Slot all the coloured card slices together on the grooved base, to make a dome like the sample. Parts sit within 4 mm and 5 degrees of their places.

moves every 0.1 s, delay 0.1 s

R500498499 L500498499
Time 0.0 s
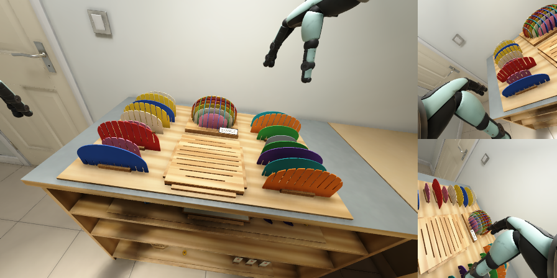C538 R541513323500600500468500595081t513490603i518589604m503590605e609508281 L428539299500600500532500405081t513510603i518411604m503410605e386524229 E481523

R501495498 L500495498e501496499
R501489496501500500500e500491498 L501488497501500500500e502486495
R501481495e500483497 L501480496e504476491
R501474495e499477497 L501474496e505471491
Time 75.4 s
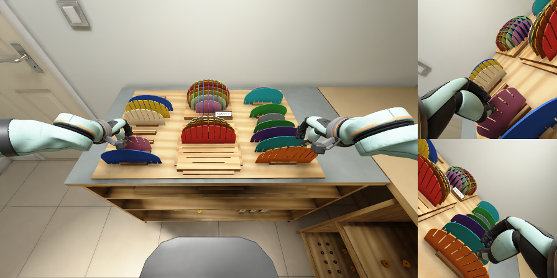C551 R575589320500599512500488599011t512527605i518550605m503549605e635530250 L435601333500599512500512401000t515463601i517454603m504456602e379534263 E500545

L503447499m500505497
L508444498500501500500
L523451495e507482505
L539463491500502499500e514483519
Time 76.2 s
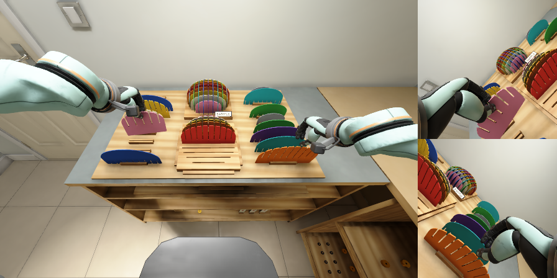C551 R575589320500599512500488599011t512527605i518550605m503549605e635530250 L460572328501599512497512401000t515463601i517453604m504456602e387520271 E500545

L559499487501504499500
L558499487500503498500e550487535
L558500486500503498500
L556503487
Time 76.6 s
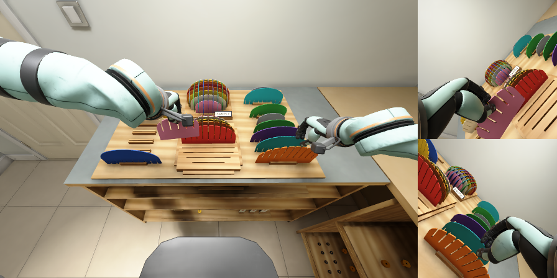C552 R575589320500599512500488599011t512527605i518550605m503549605e635530250 L486572322503599513493513401000t515463601i517453604m504456602e407514289 E500545

L545517490500503499500
L532531492
L515536495501502498500
L503533498
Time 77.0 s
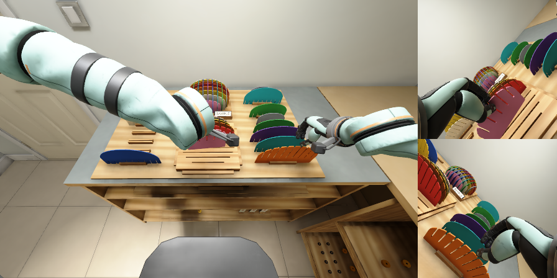C551 R574589320500599512500488599011t512527605i518550605m503549605e634530250 L504581319504599513489513401000t515463601i517453604m504456602e428515299 E500545

L498525499
L498516499
L499507498
hold
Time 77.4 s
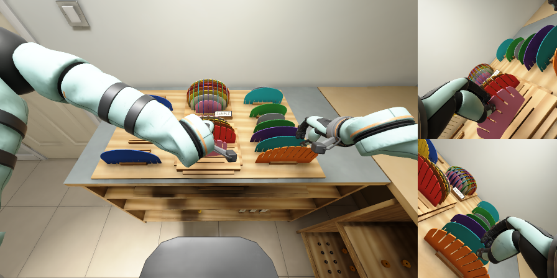C552 R574589320500599512500488599011t512527605i518550605m503549605e635530250 L505591319506599513489514402000t515463601i517453604m504456602e431524303 E500545

hold
hold
hold
hold
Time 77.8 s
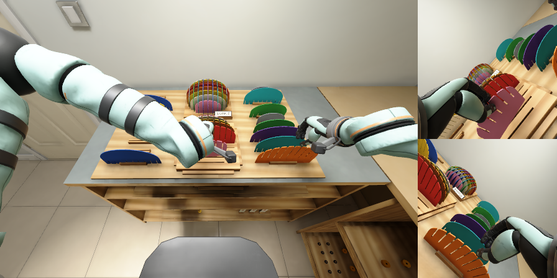C552 R574589320500599512500488599011t512527605i518550605m503549605e635530250 L504592319506599513489514402000t515463601i517453604m504456602e431524303 E500545

L498499499
hold
L498498499
hold
hold
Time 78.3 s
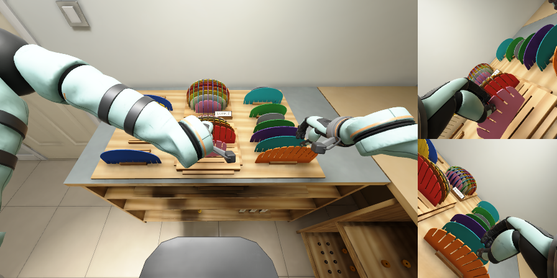C552 R574589320500599512500488599011t512527605i518550605m503549605e635530250 L504592319506599513489514402000t515463601i517453604m504456602e430524303 E500545

hold
R499506499t501498500i500503500m500504500 L500505498501507502500
R499514499 L501512498502512504500
R498518499i500503500 L500515499501508503500
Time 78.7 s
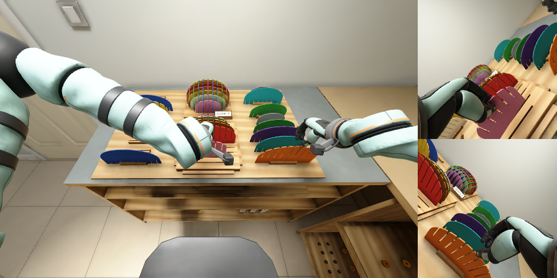C551 R574591320500599512500488599013t513526605i518552605m503551605e635531250 L504594319504599514482514403000t515463601i517453604m504456602e430525303 E500545

R498519499 L499515499
R499514499m500501500 L499511499
R499508498 L499505499
R499503498
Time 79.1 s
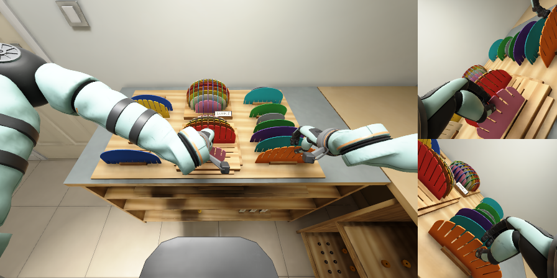C552 R574599320500599512500488599016t513525605i518554605m503553605e635535253 L504600318503599514477514404000t515463601i517453604m504456602e430531304 E500545

L499499498
hold
hold
Rt500506500i500496500m500496500
Rt502516495i500492498m500492497
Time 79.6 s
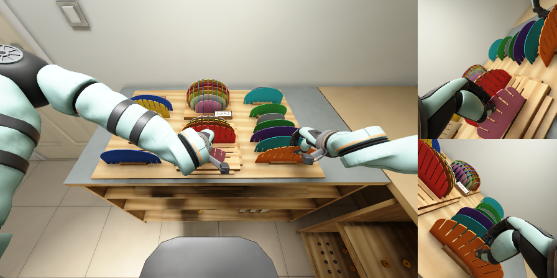C552 R574599320500599512500488599016t513525605i518554605m503554605e635535253 L504600318503599514477515404000t515463601i517453604m504456602e430531304 E500545

Rt502516494i500492497m500492496
Rt503516494i500492497m500492496
Rt502514494i500492497m501492496
Rt502515493i500492497
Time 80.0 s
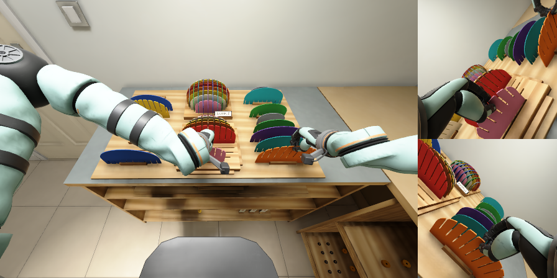C552 R574599320500599512500488599000t514537602i518547604m503547603e635535253 L504600318503599514477515404000t515463601i517453604m504456602e430531304 E500545

Rt502515492m501493496
hold
Rt501515492
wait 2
L499499499501501500500
L499501499
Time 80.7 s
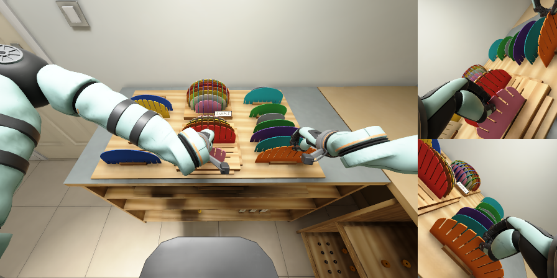C552 R574599320500599512500488599000t515538602i519547604m505547603e635535253 L504600318503599514477515404000t515463601i517453604m504456602e430531304 E500545

L499503498501500499500
L499503498
L499502499
L499501501
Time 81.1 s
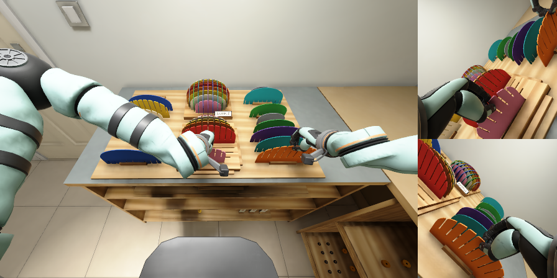C552 R574599320500599512500488599000t515538602i519547604m505547603e635535253 L504601318504599516477516404000t515463601i517453604m504456602e430533305 E500545

R499498499 L499501501
L500501499
hold
L500500498
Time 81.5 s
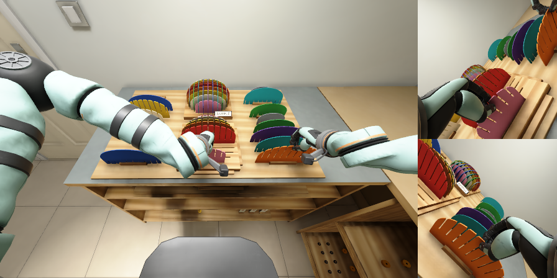C552 R574599320500599512500488599000t515538602i519547604m505547603e635535253 L504602319504599515477516404000t515463601i517453604m504456602e430534305 E500545

L500500499
L498501499500500498500
L496502499500500497500
L495503499500500497500
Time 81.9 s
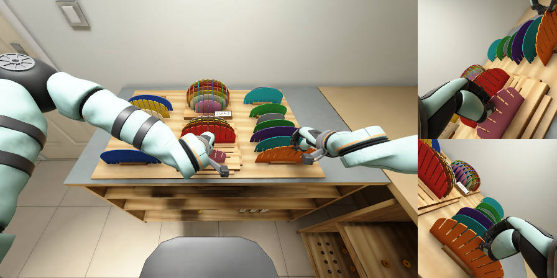C552 R574599320500599512500488599000t515538602i519547604m505547603e635535253 L505603319505599515477516404000t515463601i517453604m504456602e430535305 E500545

L497503499500500497500
L498503498
L499503498
hold
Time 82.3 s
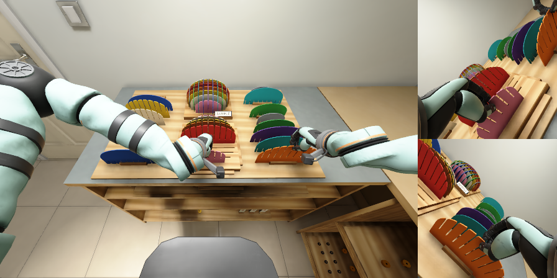C552 R574599320500599512500488599000t515538602i519547604m505547603e635535253 L504605319509598515478517404000t515463601i517453604m504456602e427537305 E500545

hold
hold
Lt498505500i500496500m500494502
Lt499506500i499496500
Lt499506500i499496500m501494501
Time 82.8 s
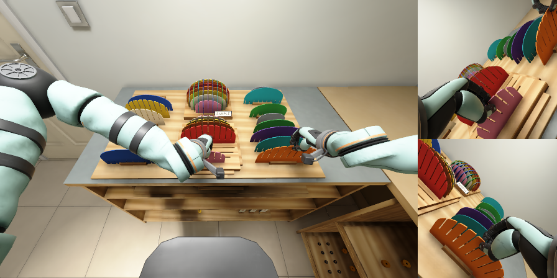C552 R574599320500599512500488599000t515538602i519547604m505547603e635535253 L504606319509598515478517404000t515465601i517451604m504453602e427538305 E500545

Lt499505501i500496500m500497501
Lt499503502i501499501m499500501
Lt499501502i501502501m499502501
Lt499501502i500504500m499502501
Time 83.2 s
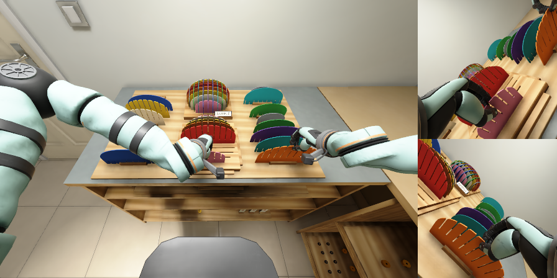C552 R574599320500599512500488599000t515538602i519547604m505547603e635535253 L504606319509598515478517404010t513471603i517448604m504450604e427538305 E500545

Lt499502501i500502500
Li500500501
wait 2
R499489499 L499488499
R499479499 L499476499
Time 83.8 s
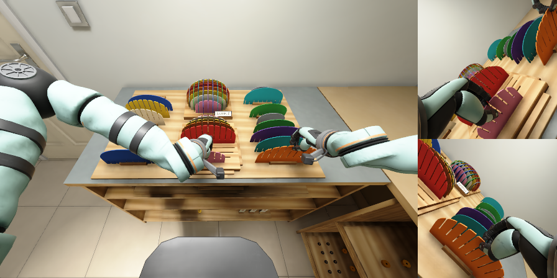C552 R574599320500599512500488599000t515538602i519547604m505547603e635535253 L504606319509598515478517404010t512473604i517450605m503451605e427538305 E500545

R499468499 L498464500
R498458499 L494457503
R497449499 L479464516500498500500
R492445500 L464477530499497501500e462487482
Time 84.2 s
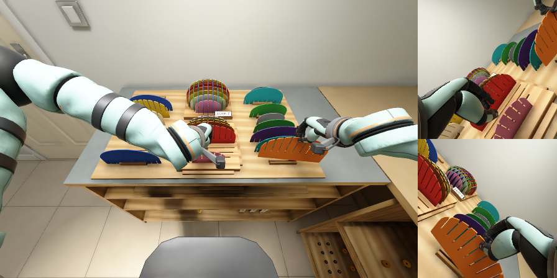C552 R574587320500599512500488599000t515538601i519548604m505546602e635530249 L503592319509598515478517404010t512473604i517450605m503451605e424527302 E500545

R476452504500499500500 L455490539499496501500e460497481
R460464508500497500500 L452498542500495501500e463505482
R449480511500497501500 L452502543500495501500e470507484
R444493512500497501500 L452503543499495501500
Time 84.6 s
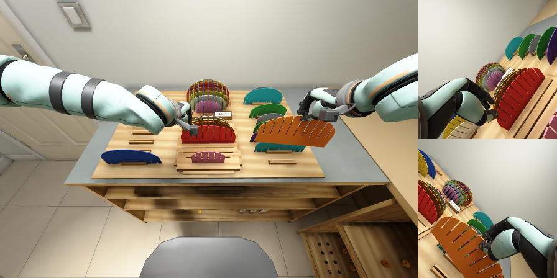C551 R567569322499599512499488599000t515538601i519548604m505546602e631526258 L488586334507599515482516403010t512473604i517450605m503451605e407526294 E500545

R443498511501497501500e463500557 L452502542499494501500
R443499510501497502500 L453501540500494502500
R442499510501497502500 L453501540500495502500
R443500510501496501500 L453502540500495501500
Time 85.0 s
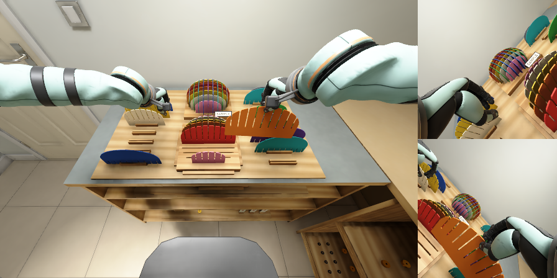C552 R540565327497599512494488599000t515538601i519548604m505546602e616526281 L464588354504599513491513401010t512473604i517450605m503451605e399528288 E500545

R446500510501497501500 L455502540500495501500
R451499510501498502500 L458501538500496501500
R459500508501498502500 L465500532500497501500
R468500506 L472500525500497501500
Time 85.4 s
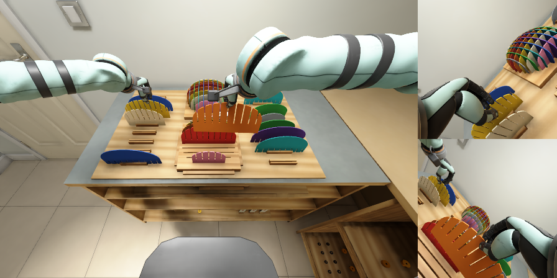C552 R516566332496599512490487599000t515538601i519548604m505546602e596525297 L445590372502599512498512401010t512473604i517450605m503451605e397531287 E500545

R478499503 L481500517e506502505
R486498501 L489499511e506501505
R494498500 L496497505501500501500e503504503
L500498500e502503502
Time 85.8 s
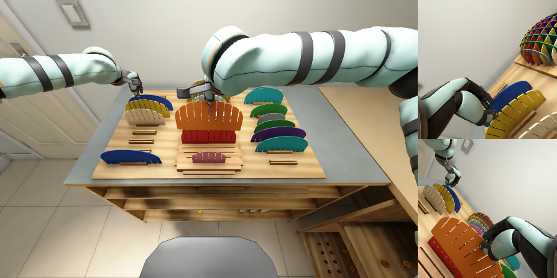C552 R505566334495599513489487598000t515538601i519548604m505546602e585525301 L435590381501599512500512401010t512473604i517450605m503451605e399532289 E500545

hold
R502499499
hold
hold
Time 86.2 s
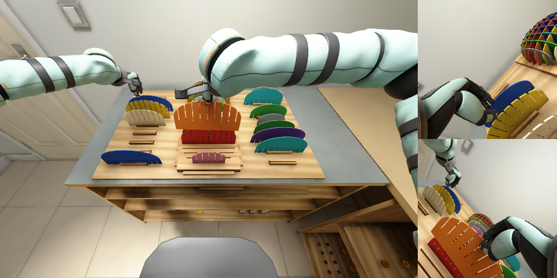C551 R504566335495599513489486598000t515538601i519548604m505546602e585526301 L434591382500599512500512401010t512473604i517450605m503451605e399534289 E500545

L502498499
R503498498 L503498499
L503498498
hold
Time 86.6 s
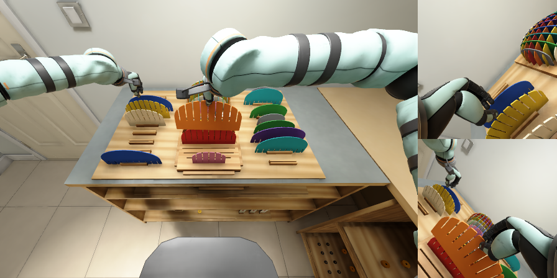C551 R505566335494599513489486598000t515538601i519548604m505546602e585526301 L435591382500599512500512401010t512473604i517450605m503451605e399533289 E500545

R501499499
L501498499
R500500499501499499500 L501500499t500502500i500496500m500495500
R500506498504497498500 L501506499
R500513497507496497500 L501513499
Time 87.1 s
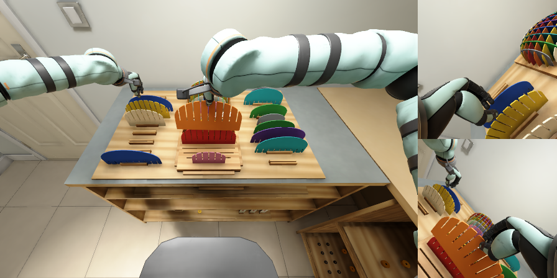C551 R505567335495599514488486598000t515538601i519548604m505546602e585526301 L435591382500599512500512401011t512474604i517449605m503450605e399534289 E500545

R501521498505498498500 L501518499
R501528499 L500518499
R501535499 L500514498
R501538499 L501507498
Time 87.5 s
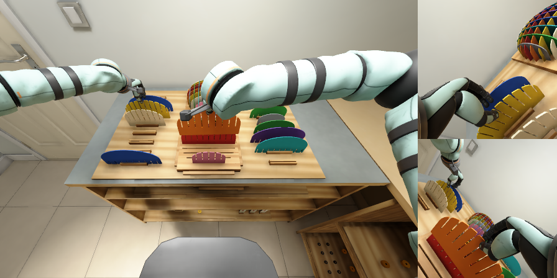C551 R505576335497598520485480597000t515538601i519548604m505546602e585532303 L435599382500599512500512401016t512475604i517446605m503446605e400538291 E500545

R501533498
R501524498
R501514498
R501506498
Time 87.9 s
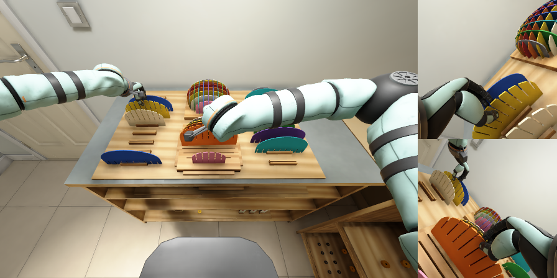C551 R505591335497598520485480597000t515538601i519548604m505546602e584542304 L435601382500599512500512401016t512475604i517446605m503446605e400539290 E500545

R500501499 L501499499
hold
hold
Li500501500m500502500
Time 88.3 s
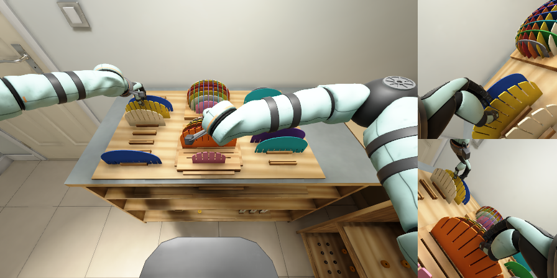C551 R505593335497598520485480597000t515538601i519548604m505546602e584543304 L435601382500599512500512401016t512475604i517446605m503446605e400539291 E500545

Lt501492499i500508497m500508496
Lt502486496i501508497
Lt502486496i500508497m501508496
Lt502487496i500508497m501507496
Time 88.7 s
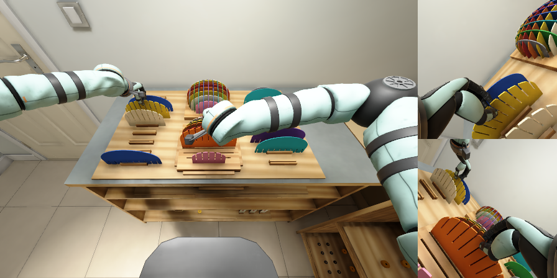C551 R505593335497598520485480597000t515538601i519548604m505546602e584543304 L435601382500599512500512401003t513468603i518452603m503453602e400539291 E500545

Lt502488495i499508497m501507496
Lt502486493i499508496m500507495
Lm500507496
hold
Lt502487494
hold
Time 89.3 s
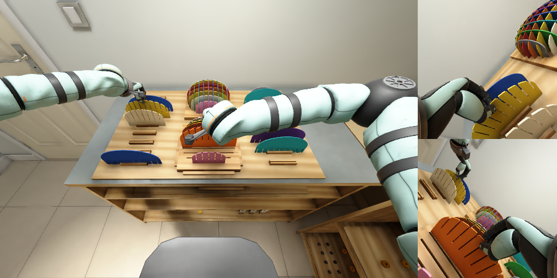C551 R505593335497598520485480597000t515538601i519548604m505546602e584543304 L435601382500599512500512401000t514464602i518455602m505455601e400539291 E500545

hold
R501500498
R502502498
R502502498
R501502498
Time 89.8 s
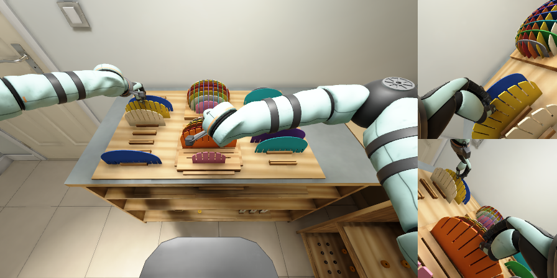C551 R505594334497598520485480597000t515538601i519548604m505546602e584544304 L435601382500599512500512401000t514464602i518455602m505455601e400539291 E500545

R501502499
R501501500
R500501500
R500501499501500500500
